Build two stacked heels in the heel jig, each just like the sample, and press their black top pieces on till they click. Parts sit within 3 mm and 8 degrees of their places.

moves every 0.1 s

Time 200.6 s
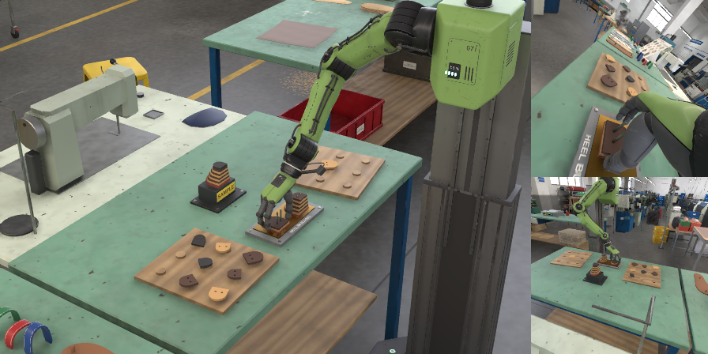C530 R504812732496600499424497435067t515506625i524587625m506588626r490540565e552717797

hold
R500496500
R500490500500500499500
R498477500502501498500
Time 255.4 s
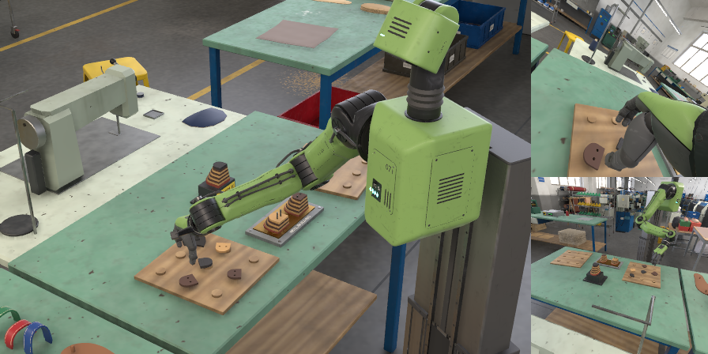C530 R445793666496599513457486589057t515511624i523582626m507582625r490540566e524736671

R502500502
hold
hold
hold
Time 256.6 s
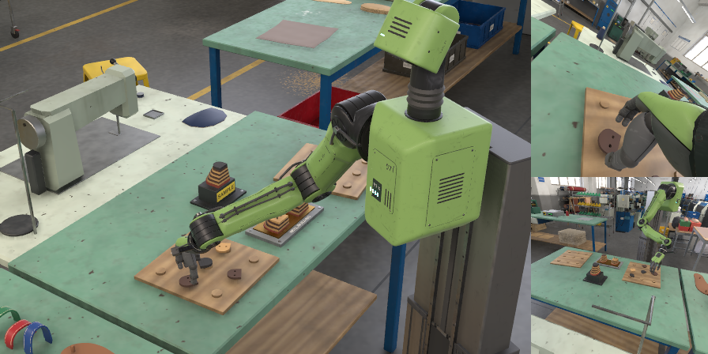C530 R446811667499600504456496590057t515511624i523582626m507582625r490540566e525741666

R501521500497500499500
R500511500
hold
hold
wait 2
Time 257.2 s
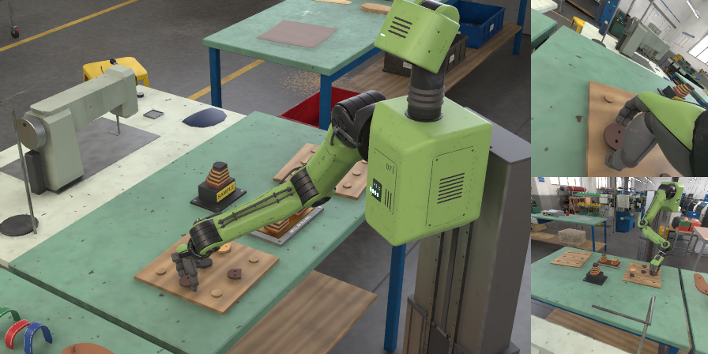C530 R445815667499600502456498590057t515511624i523582626m507582625r490540566e525743663

hold
Rt500505500i500495500m500495500
R501500499
Rt500505500i500495500m500495500
R500500499500500500500t500504500i500495500m500495500
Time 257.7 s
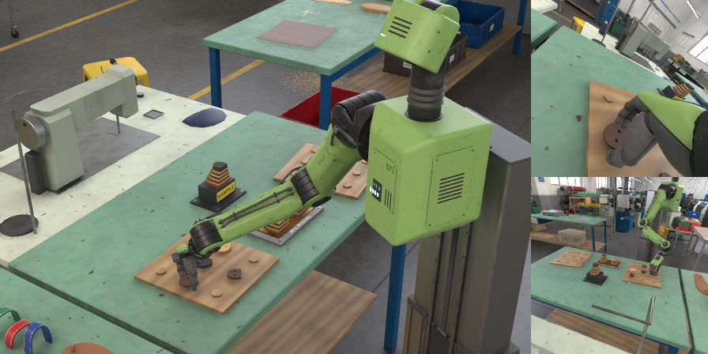C530 R446815666499600502456498590046t515516624i523577626m507577625r490540566e525743663

R500500500t500504500i500495500m500495500
Rt500504500i500495500m500495500
Rt500504500i500494500m500495500
Rt500505499i500497499m500498499
Rt501518496i499493498m499493497r500500498
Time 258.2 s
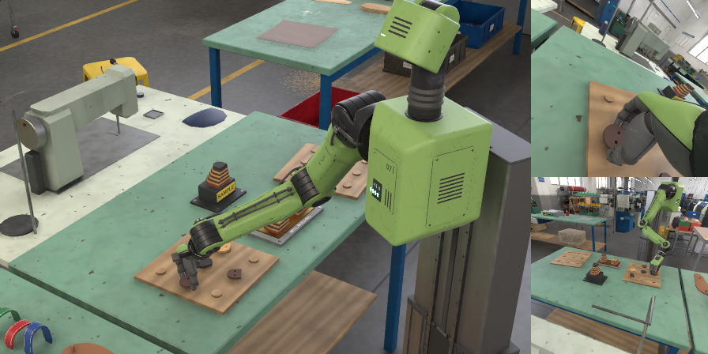C530 R446815666499600502456498590040t515517625i524572626m507572625r490540566e525743663

Rt502529492i499488497m499488496r500500497
Rt503531491i499485496m499486495
Rt503531491i498483496m500485495r500500497
Ri498483496m500484495r500500497
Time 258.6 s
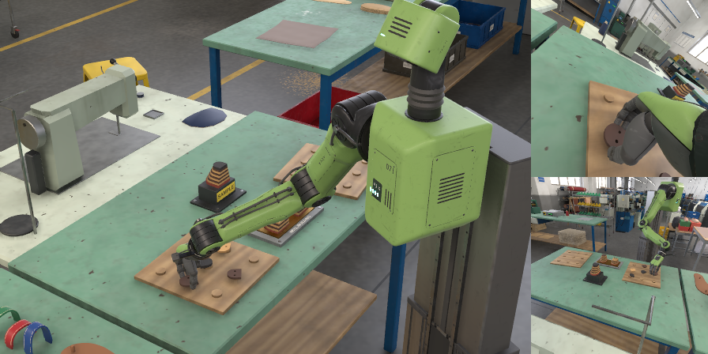C530 R446815666499600502456498590037t515520624i524572625m506572625r490540563e525743663

hold
Rm499485495r500500497
hold
Rr500501497
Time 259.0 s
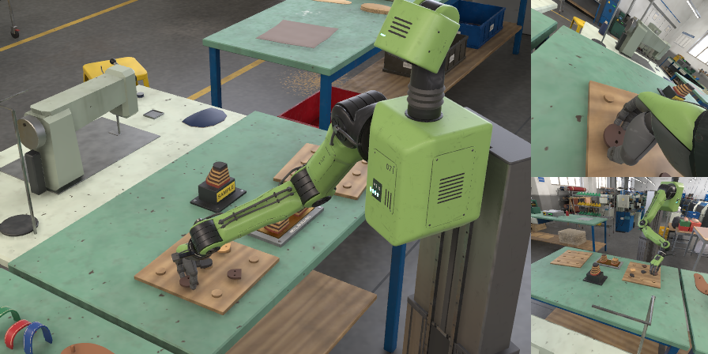C530 R446815666499600502456498590037t515520624i524571625m506571625r490540559e525743663

hold
hold
Rr500501498
R500497500
R500493500501500501500
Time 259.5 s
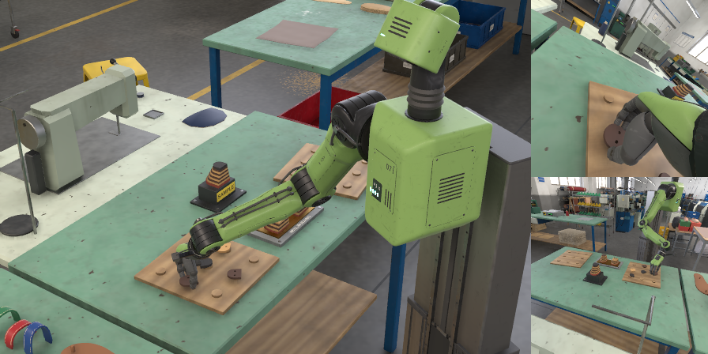C530 R446814666499600502456498590037t515520624i524571625m506571625r490542556e525743663

R496485501502504501500
R489474504503510501500
R482469506503517502500
R479472506502522501500
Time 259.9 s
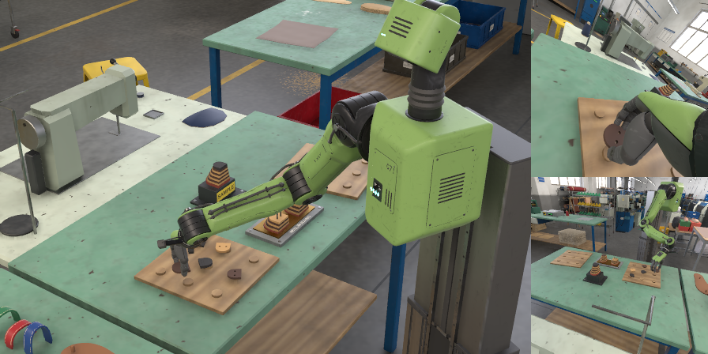C530 R440804669497600506473493596037t515520624i524571625m506571625r490542556e520741663

R479476505501525500500
R481477502499526499500
R486479500499522499500
R491484498499516499500
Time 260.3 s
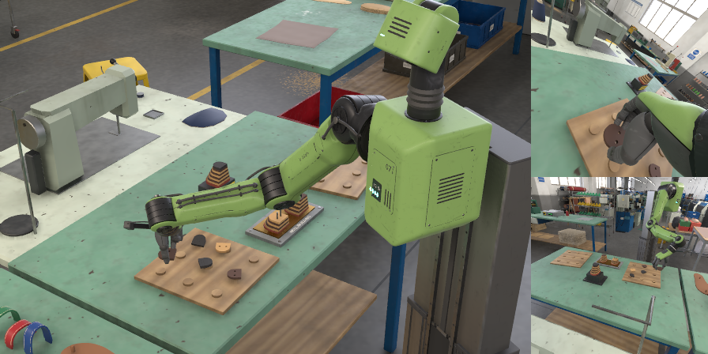C530 R433795669501600506508494600037t515520624i524571625m506571625r490542556e505739654

R496490498499509500500
R499495499500504500500
hold
hold
hold
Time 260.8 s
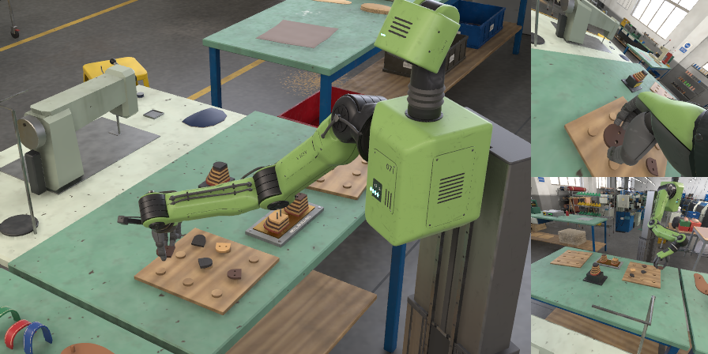C530 R432793669501600505514495599037t515520624i524571625m506571625r490542556e501738652

hold
B500500499
B498500492
B493500479
R501500502 B488500463
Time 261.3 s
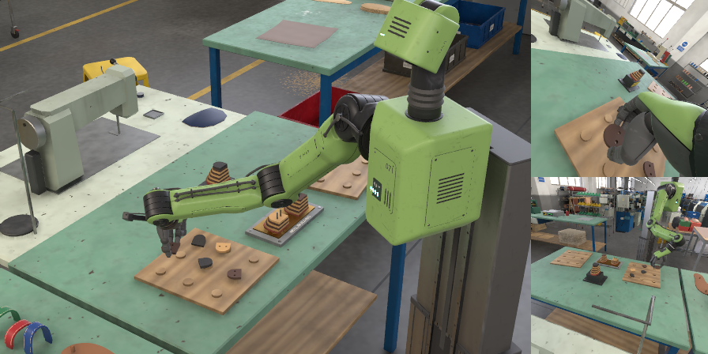C530 R437793675502600505517495598037t515520624i524571625m506571625r490542556e504738655

B484501449
R503500502 B481501438
B479501432
B478501429
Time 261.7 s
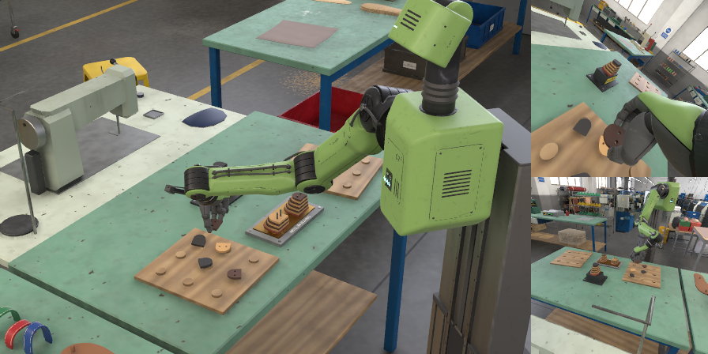C530 R465793704502600505536495593037t515520624i524571625m506571625r490542556e525738670

R500499499 B478502429
B478501432
B481501441
B484501451
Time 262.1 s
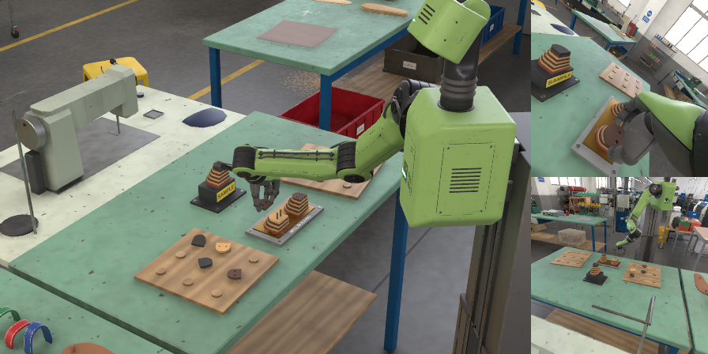C530 R499793728503600504553495585037t515520624i524571625m506571625r490542556e552738683

B489501463
R498500498 B493500479
hold
R498499499
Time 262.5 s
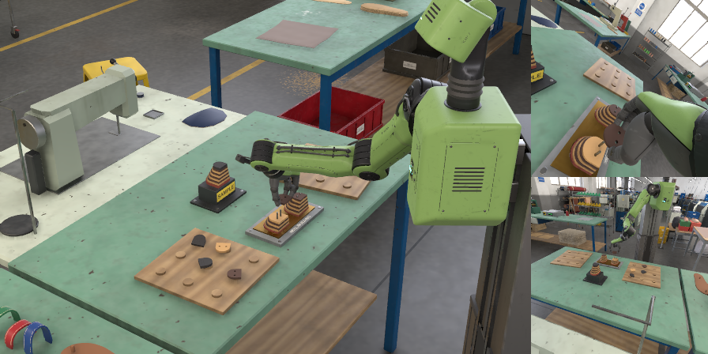C530 R508793732503600504557495582037t515520624i524571625m506571625r490542556e563738686

hold
hold
R501500500
hold
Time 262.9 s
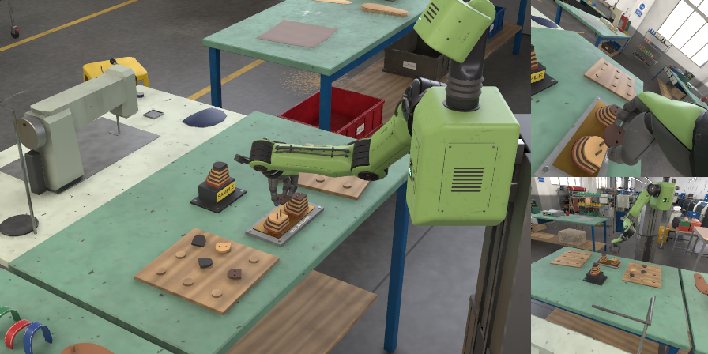C530 R508793732503600504557495582037t515520624i524571625m506571625r490542556e562738686

hold
R497509500499499501500
R494517500498498502500
R494517499498498502500i497484496m500486496r499501500
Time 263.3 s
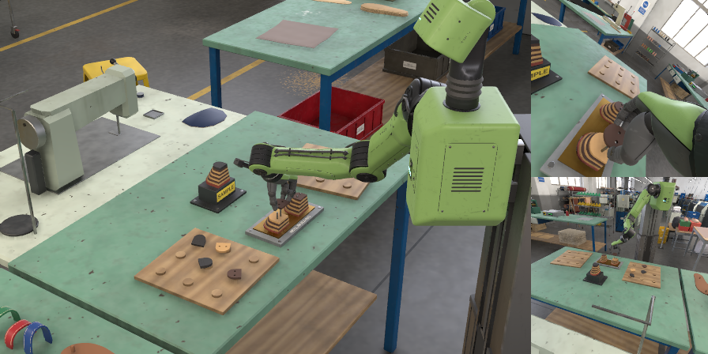C530 R506798732501600502556498583037t515520624i524571625m506571625r490542556e561739685

R495513499498498502500
R497507499
hold
R499500500
hold
R500500500
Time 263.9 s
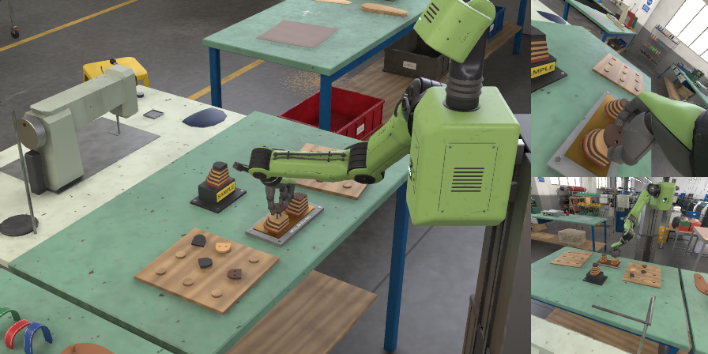C530 R505800732500600501555500584037t515520624i522571625m506571625r489543556e560739684

hold
R500501500
R500502501499501499500
R500503500
R500504500
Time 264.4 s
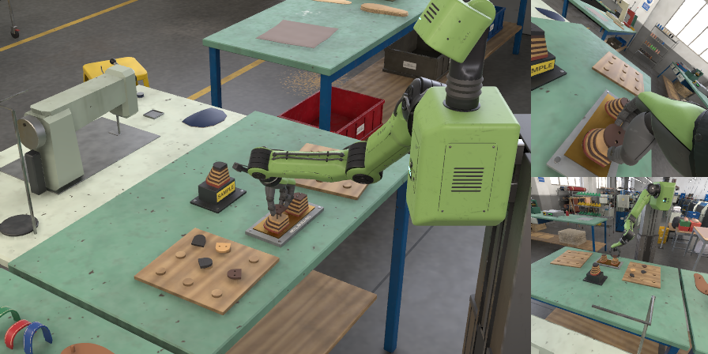C530 R505802732501600499555500583037t515520624i522571625m506571625r489543556e559739683

R500504500500500500500
R500503500
R500501500500500500500
hold
hold
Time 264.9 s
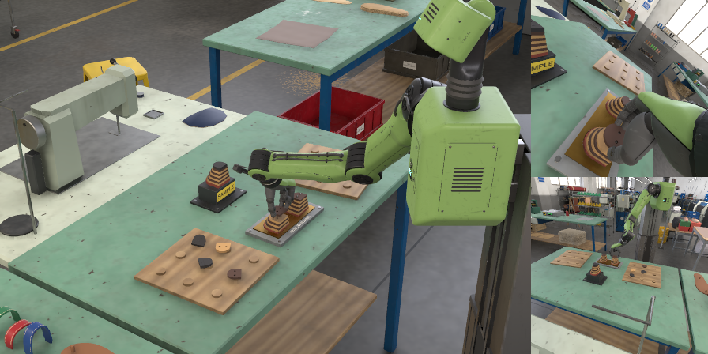C530 R505803732501600499555501583037t515520624i522571625m506571625r489543556e558739683

R500508500499500500500
R500514500498500501500
R500511499
hold
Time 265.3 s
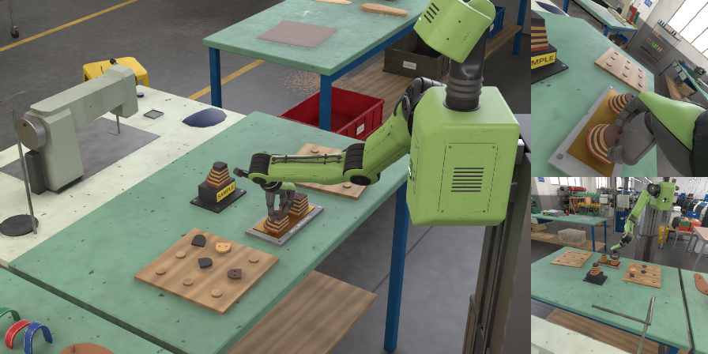C530 R505807732500600497555502583037t515520624i522571625m506571625r489543556e557739682

hold
Rt501524494i499488497m500489497
R500500500t500508499i500496499m500496499
Rt500499500i500501500m500501500
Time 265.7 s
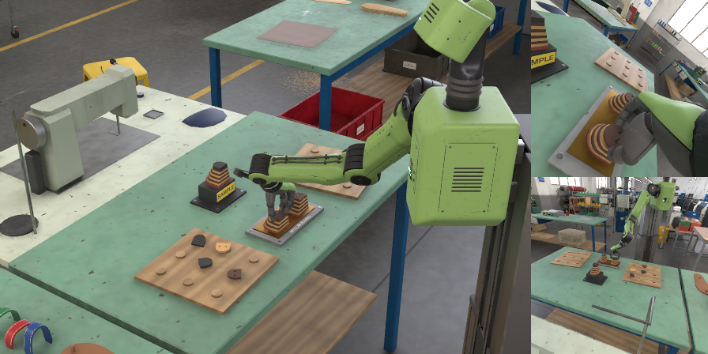C530 R505807732500600497555502583038t515519624i523572625m507572625r489543556e557739682

Rt500498500i500502500m500502500
Rt500497500i500503500m500503500
R500498500t500497500i500504500m500504500
R500489500501500499500t500493500i500508500m500508500r500498504
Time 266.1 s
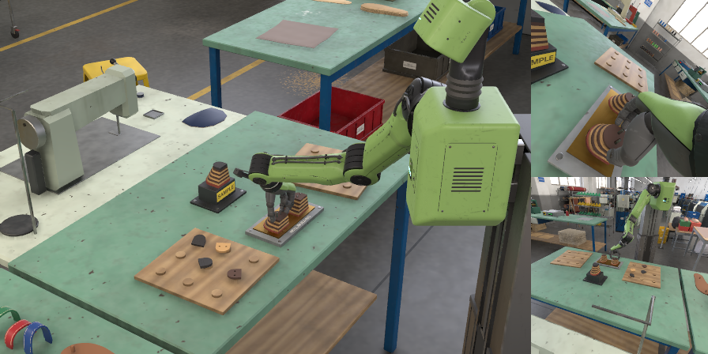C530 R505806732500600497555502583045t515516624i523575625m507575626r489543556e557739682

R500479499502500498500t500495500r500499505
R500470499502501498500i501505500r501499505
R500467500503501498500r501499506
R500478500
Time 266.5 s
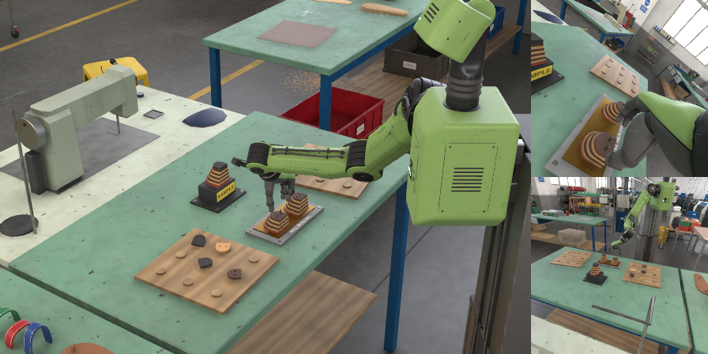C530 R505795732503600501556498583056t515511624i523582625m507582626r490541562e559738685

R500493499500500499500r500499504
Rt500501500
hold
B500500501
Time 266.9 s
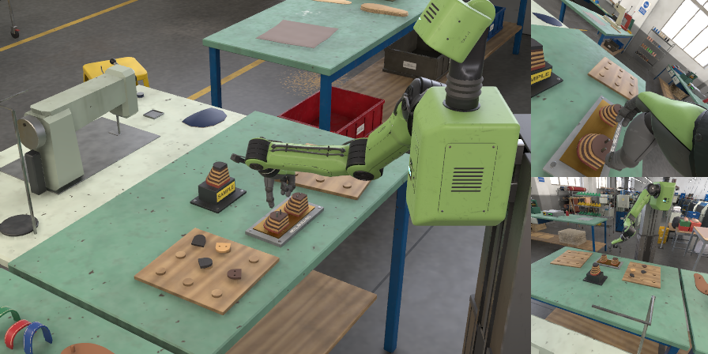C530 R505793732504600501556497583056t515511624i524582625m507582626r490540566e559738685

B502500508
B507500522
B512500538
R496500499 B516501552
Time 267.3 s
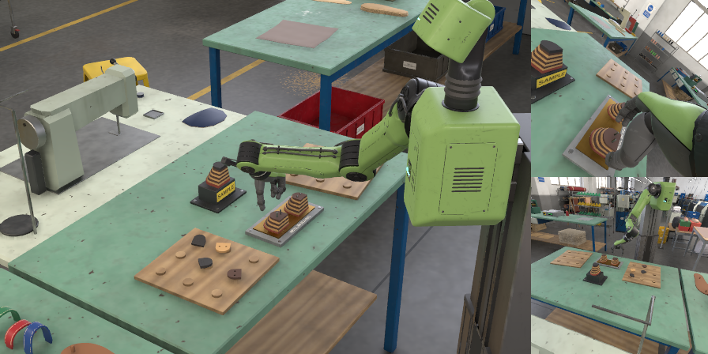C530 R495793727503600501551497586056t515511624i524583625m507582626r490540566e551738683

B518501562
R499499498 B520501569
B522502572
R501499499 B522502572
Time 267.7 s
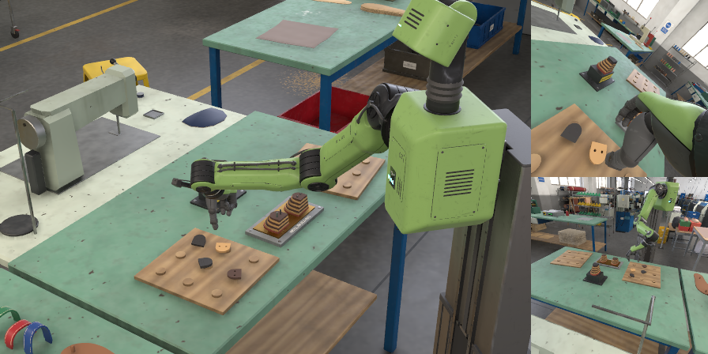C530 R461793702503600502533497594056t515511624i524583625m507582626r490540566e525738670

B520501567
B518501559
B515501549
R502499501 B511501536
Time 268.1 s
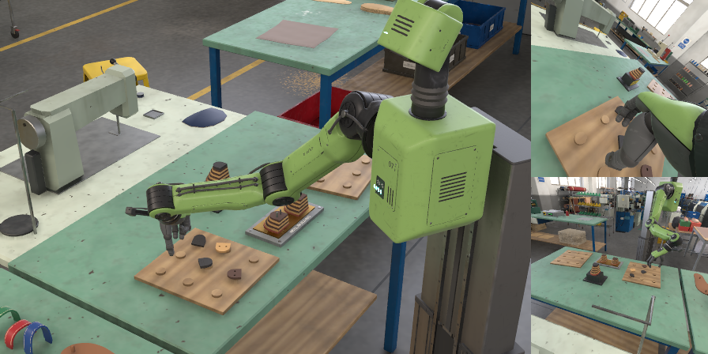C530 R435793674503600502516497599056t515511624i524583625m507582626r490540566e504738654

B506500520
R501500502
hold
hold
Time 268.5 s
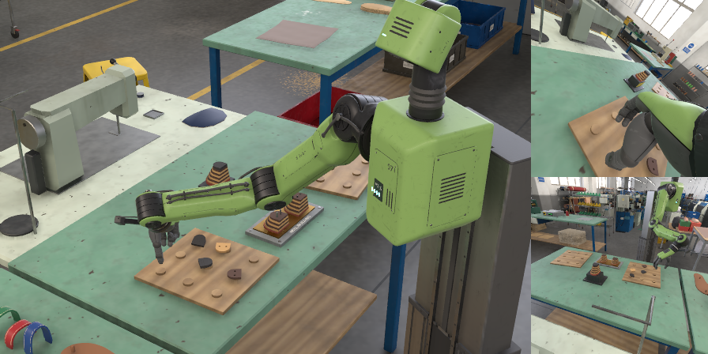C530 R431793668503600503512497599056t515511624i524583625m507582626r490540566e500738651

hold
hold
R501502508502498501500
R503504521504495503500
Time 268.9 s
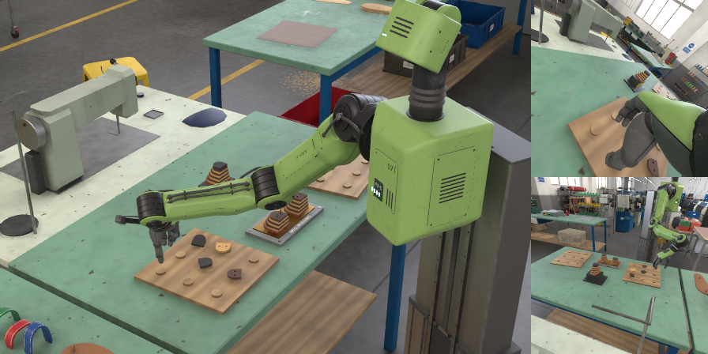C530 R431793669502600504511496599056t515511624i524583625m507582626r490540566e501738652

R504506537507491505500
R505507549509488506500
R507507554510483506500
R510506554511479505500
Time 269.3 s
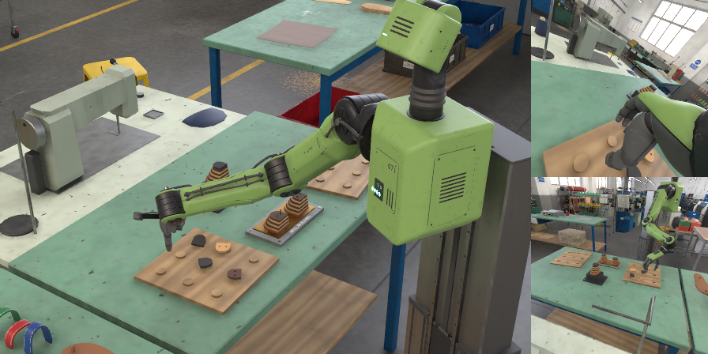C530 R433796689493599515494484599056t515511624i524583625m507582626r490540566e510735665

R515507550510476503500
R518508544508473501500
R521509533506471498500
R522508523503470495500
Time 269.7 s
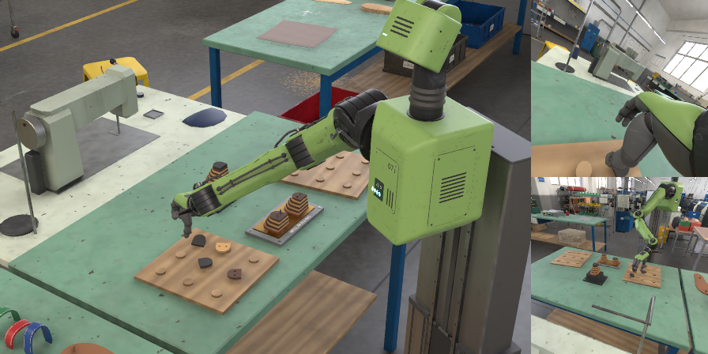C530 R440800709484596523457472586056t515511624i524583625m507582626r490540566e524725681

R523508512501471493500
R524508504499472492500
R526509497496472490500
R529509492495473488500
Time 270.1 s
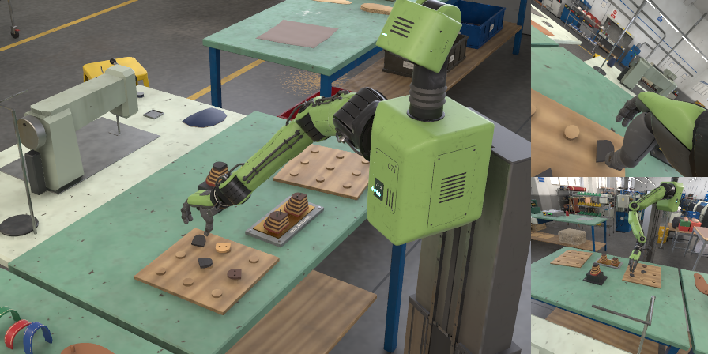C530 R450803711487598515422481559056t515511624i524583625m507582626r490540566e529710691

R533508488493475487500
R534507486493477486500
R527507488494483490500
R517506492496491495500
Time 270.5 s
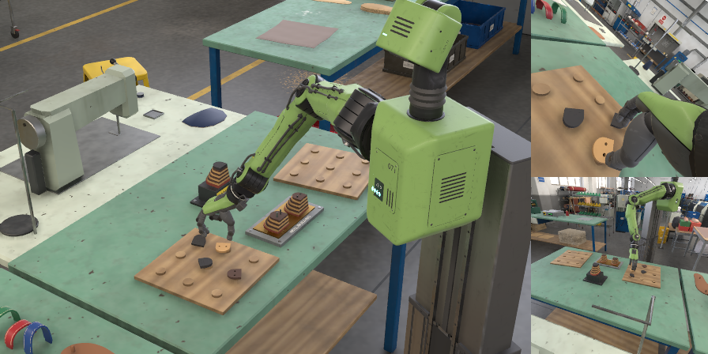C530 R463807705502600504405501531056t515511624i524583625m507582626r490540566e529699695

R508503497498496498500
hold
hold
hold
